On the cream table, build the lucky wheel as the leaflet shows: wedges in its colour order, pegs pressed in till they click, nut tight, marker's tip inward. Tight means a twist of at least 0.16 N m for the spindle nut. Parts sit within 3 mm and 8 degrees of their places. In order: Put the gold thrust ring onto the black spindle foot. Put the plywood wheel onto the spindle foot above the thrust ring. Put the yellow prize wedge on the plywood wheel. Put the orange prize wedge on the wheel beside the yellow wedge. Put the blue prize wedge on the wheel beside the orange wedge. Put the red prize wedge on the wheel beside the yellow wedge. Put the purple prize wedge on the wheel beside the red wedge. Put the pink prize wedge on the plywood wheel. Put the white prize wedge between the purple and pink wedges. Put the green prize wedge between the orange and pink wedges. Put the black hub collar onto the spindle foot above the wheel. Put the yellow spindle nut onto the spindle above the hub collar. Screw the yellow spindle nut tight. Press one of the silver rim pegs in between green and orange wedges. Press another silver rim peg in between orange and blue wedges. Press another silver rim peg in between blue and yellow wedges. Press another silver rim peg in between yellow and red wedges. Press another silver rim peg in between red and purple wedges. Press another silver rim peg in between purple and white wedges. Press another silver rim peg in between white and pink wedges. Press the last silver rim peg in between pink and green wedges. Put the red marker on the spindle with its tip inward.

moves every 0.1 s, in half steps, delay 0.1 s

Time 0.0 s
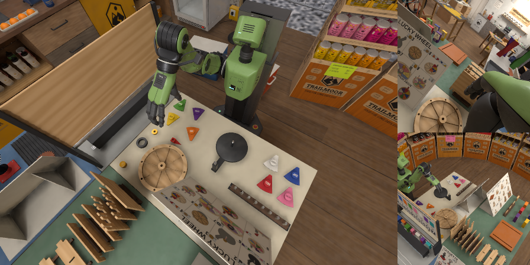C562 R465623334500600500449500414096t515488623i521606624m504606625r487607622e488631400

hold
R500498500
R500492500e500494500
R500486500e499488498
R500480500e499480498
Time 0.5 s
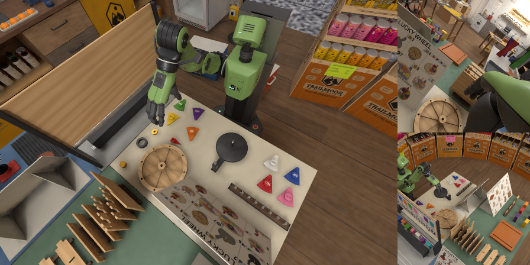C562 R465622335500600500449500414096t515488623i521606624m504606625r487607622e488630401

R500474500e500474500
R500466500e500466500
R500460500e501460502
R500454500e505450507
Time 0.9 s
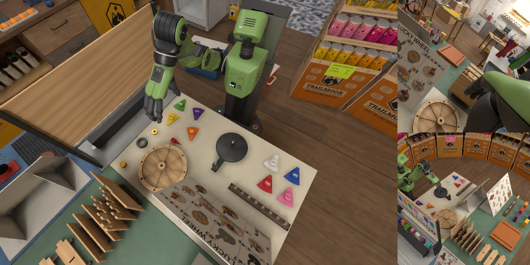C562 R465616335500600500449500414096t515488623i521606624m504606625r487607622e488625401

R500450500e507440512
R502444499e511434517
R501448497e507444510
R501452497e502454504
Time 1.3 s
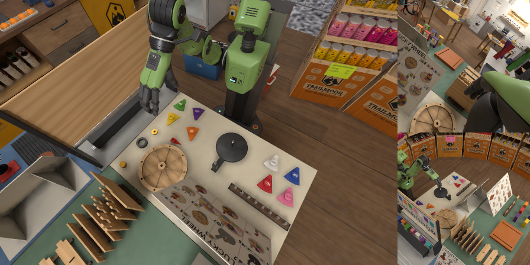C562 R465605335499600500448499414096t515488623i521606624m504606625r487607622e490612403

R498454496e500456500
R499452498e502452504
R500452500e501454502
R500454500e500456500
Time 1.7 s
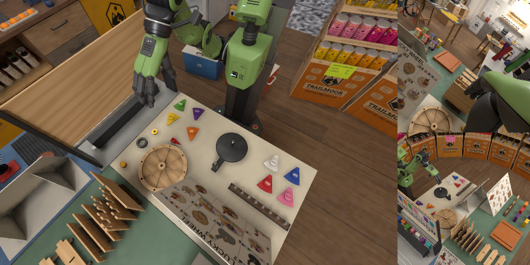C562 R465594335499600500448499414096t515488623i521606624m504606625r487607622e490599403

R499454498e499458498
R499454498e500456500
R499454498e501454502
R500452500e501454502
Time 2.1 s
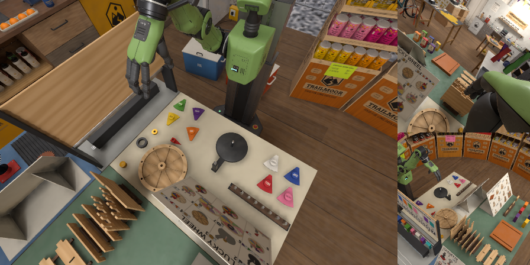C562 R465585335499600500448500414096t515488623i521606624m504606625r487607622e490592403

R500450500e501454502
R499452498e502454504
R499454498e499458498
R501454497e499458498
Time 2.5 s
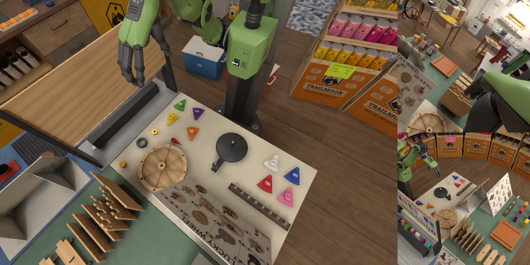C562 R465575335499600500448499414096t515488623i521606624m504606625r487607622e490582403

R501454497e501454502
R500452500e502452504
R500450500e502454504
R500452500e501454502
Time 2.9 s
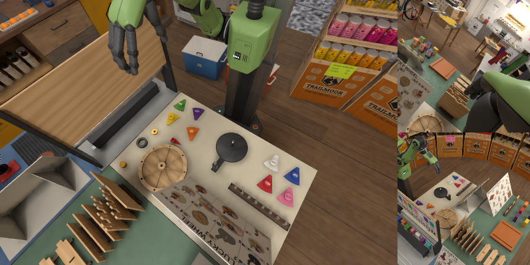C562 R465565335499600500448499414096t515488623i521606624m504606625r487607622e490572403

R499454498e501456502
R501454497e500456500
R501454497e500456500
R499452498e501454502
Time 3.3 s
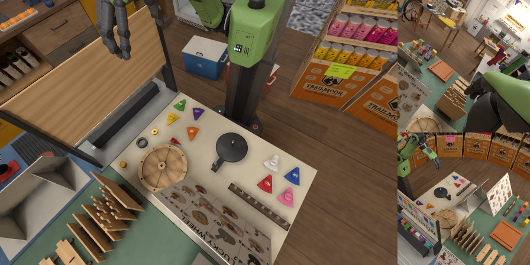C562 R465554335499600500448499414096t515488623i521606624m504606625r487607622e490559403

R500454500e500456500
R500452500e500456500
R499454498e500456500
R499452498e501454502
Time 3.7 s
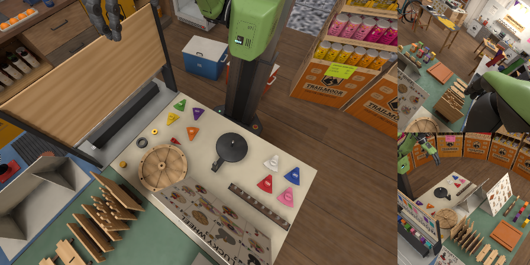C562 R465545335499600500448499414096t515488623i521606624m504606625r487607622e490552403

R500452500e501454502
R500454500e500456500
R500454500e500456500
R499454498e500458500
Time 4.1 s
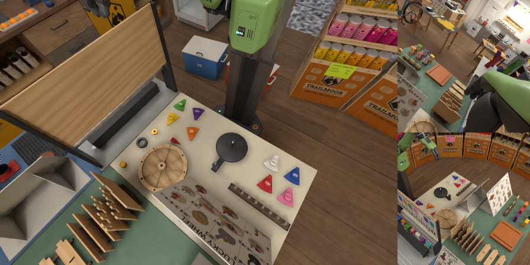C562 R465535335499600500448500414096t515488623i521606624m504606625r487607622e490542403

R499458498e497464493
R502464499e490478482
R500472500e492484486
R499480498e498484494
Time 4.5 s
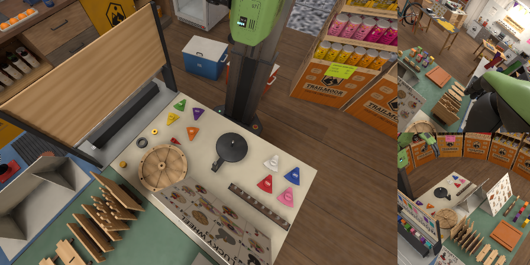C562 R465527335500600500449500414096t515488623i521606624m504606625r487607622e489534401

R500486500e500486500
R501490502e500492500
Re500498500
hold
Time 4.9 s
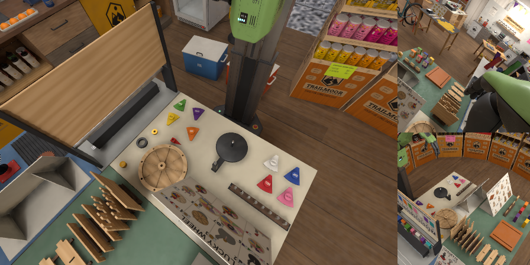C562 R465524334500600500449500414096t515488623i521606624m504606625r487607622e488532400

hold
R500500500
Ri501500500r500492501
Ri502500500m501500500r500462496
Rm502500500r502438471
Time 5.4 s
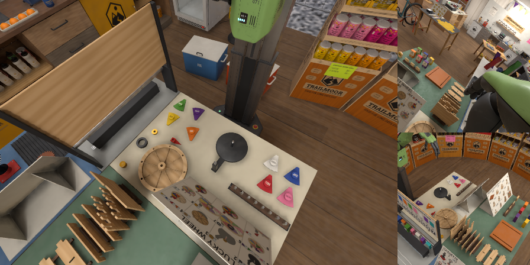C562 R465524334500600500449500414096t515488623i521606624m504606625r487605622e488532400

Rm502500500r503448450
Ri501500500r503475455
Rr501496474
Rr500500491
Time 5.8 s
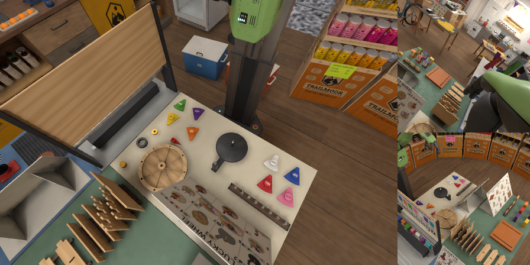C562 R465524334500600500449500414096t515488623i523606624m506606625r490540576e488532400

Rr500500496
R496506495t500508501i500489501m500492500
R489520485501502497500t500512501i500485501m500488500r500500499
R478542473502502495500t500513501i500487500m500488500
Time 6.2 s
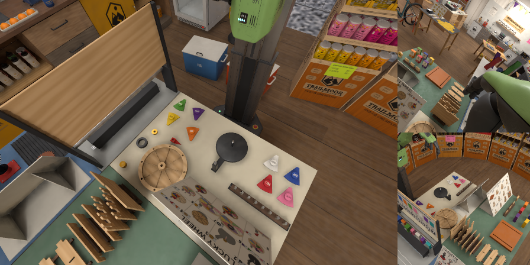C562 R464525334500600500449500414092t515493624i524598626m506602625r490540566e487532400

R465564463502502495500t500512500i500489500m500488500
R457580455501502493500t500513500i500489500m500488500
R454588454501504493500t500511500i500495500m500488500
R456590458503504492500t500505500i500496500m500495500
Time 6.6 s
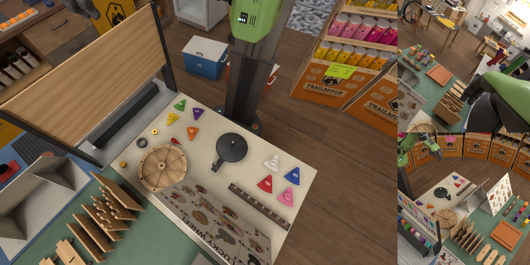C562 R458537327504600501447504415064t515507624i524584625m506587625r490540566e483541395

R461592464504504494500t500499500i500499500m501500500
R463594468502504495500t500506500i500495500m500497500r500500499
R461598469500504496500t500502500i500499500m500498500r500501500
R461600471502504495500t500507499i500496499m500496499r500500499
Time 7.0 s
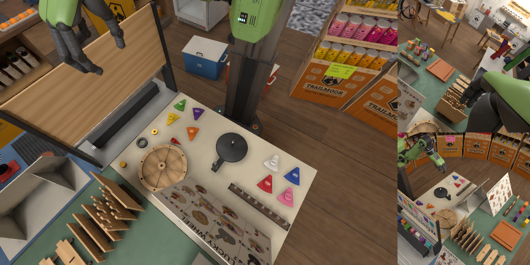C562 R449557319510599503445508417054t515512624i524580625m507582625r490540566e477555389

R464600476502504495500t500499500i500501500m500499500r500500501
R467600484502506495500
R469602487502506495500m500501500
R469602489501506497500
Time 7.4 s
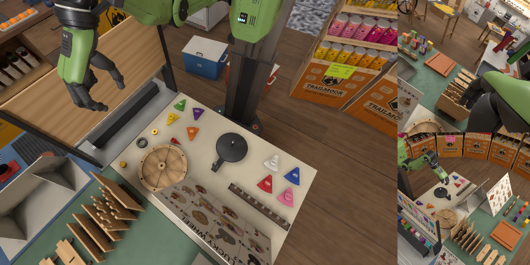C562 R441579314514599504443512419049t515515624i524579625m506579625r490540566e472572386

R471604493501506497500
R471606497501506497500
R473606503501506497500
R475604506501506497500
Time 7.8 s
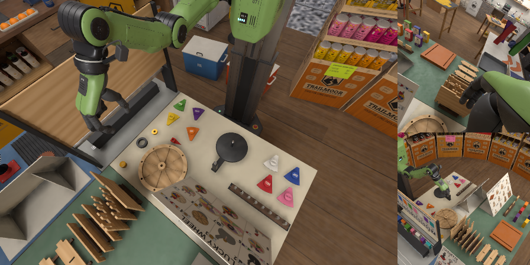C562 R435602312517598505439514422050t515514624i524580625m506580625r490540567e469589386

R476604510502506499500
R478604516502506499500
R480606519502506499500
R482604523502506499500
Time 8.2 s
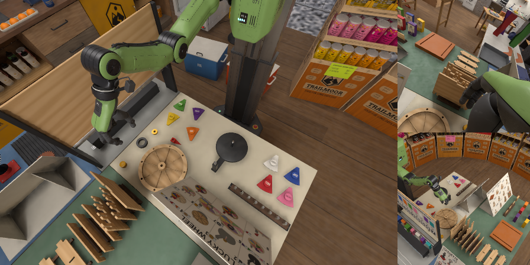C562 R430625314518598505436516425050t515514624i524580625m506580625r490540567e467606389

R483604527501506502500
R485602532501506502500
R486602539501506502500
R488600542502506504500
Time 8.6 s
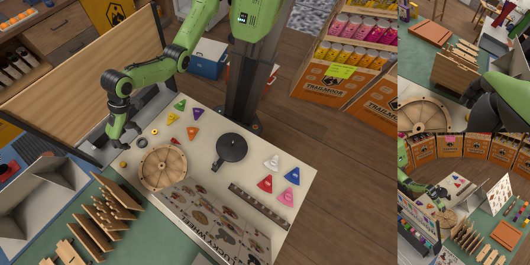C562 R426648320518598505433516428050t515514624i524580625m506580625r490540567e468623395

R489598546502506504500
R491594551500506504500
R495594554500506504500
R497592560499504507500
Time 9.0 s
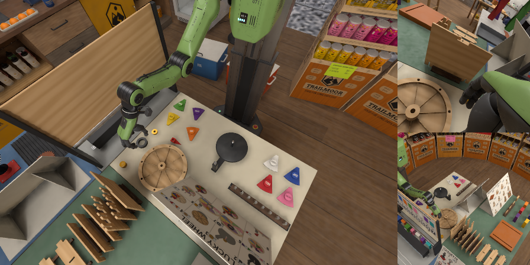C562 R424669330515599505429514431050t515514624i524580625m506580625r490540567e469639406

R497586564499504509500
R500582572499504509500
R502576575498502510500
R505568574497502512500
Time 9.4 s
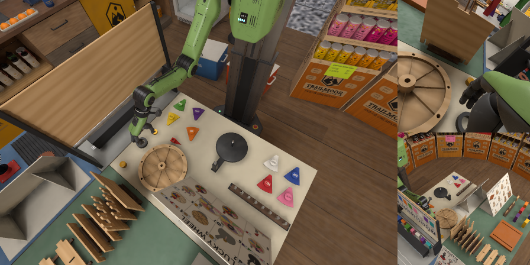C562 R423690346509600503426509433050t515514624i524580625m506580625r490540567e475657425

R507554569496500510500
R506538556498500510500
R506522539497500508500
R503512523
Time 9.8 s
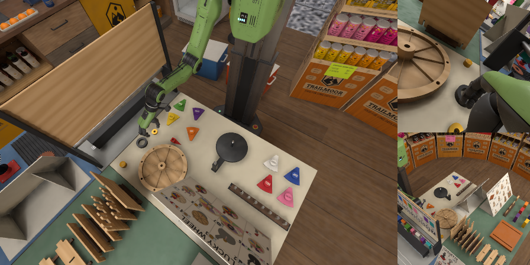C562 R425700359502600501426502433050t515514624i524580625m506580625r490540567e478664437

hold
hold
hold
hold
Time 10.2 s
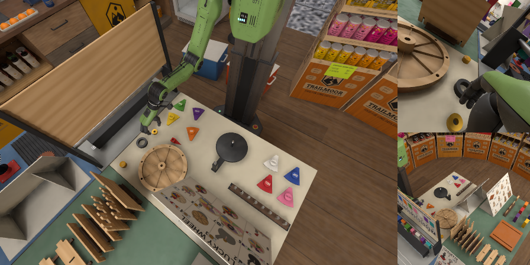C562 R425702361500600500426500433050t515514624i524580625m506580625r490540567e479665441

R498508501t500505500i500496500m500496500
R496520500i500495500
R495528498500498500500t500505500i500495500m500496500
R497528497t500504500i500495500m500496500
